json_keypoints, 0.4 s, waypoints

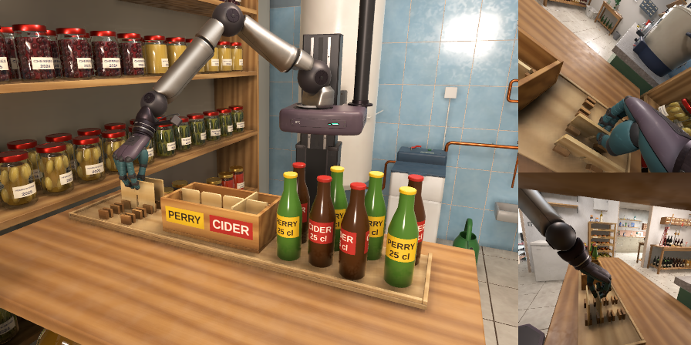R 566 -390 87, 0 0 -100, 99 -13 0, 0, tips 15 38 124, 23 53 125, 6 53 125, -10 40 61, -21 39 55. Camera 1387 251 410, -91 -31 -28, -32 95 0
{"arm": {"points": [566.1, -390.3, 207.3, 555.9, -389.0, 87.3, 576.1, -391.6, 87.3], "thumb": [14.9, 37.6, 123.7], "index": [23.1, 52.9, 125.2], "middle": [5.8, 53.1, 124.7], "ring": [-9.9, 39.8, 61.1], "little": [-20.7, 39.3, 55.3]}}

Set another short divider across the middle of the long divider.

{"arm": {"points": [565.9, -389.7, 285.8, 555.9, -388.6, 165.8, 575.8, -390.6, 165.7], "thumb": [16.6, 51.3, 118.8], "index": [21.6, 45.7, 122.5], "middle": [5.5, 47.3, 121.8], "ring": [-9.9, 40.3, 57.6], "little": [-20.9, 39.8, 53.0]}}
